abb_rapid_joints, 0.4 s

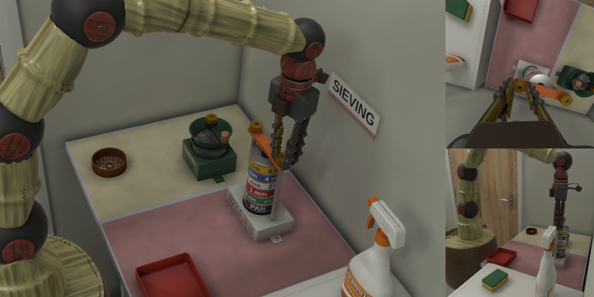R joints 5 7 22 84 0 66 161, 601 -46 245, 0 0 -100, -24 97 0, 27. Torso joints 122. Camera -75 -809 1088, 43 64 -64, 86 -51 7
MoveAbsJ [4.8,6.6,22.5,84.1,0.3,66.4,160.9], vmax, fine, tool0;
g_MoveTo 27.3;
Set_torso [122.1];

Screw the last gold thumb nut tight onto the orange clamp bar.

MoveAbsJ [4.8,6.7,22.5,84.1,0.2,66.6,167.7], vmax, fine, tool0;
g_MoveTo 42.3;
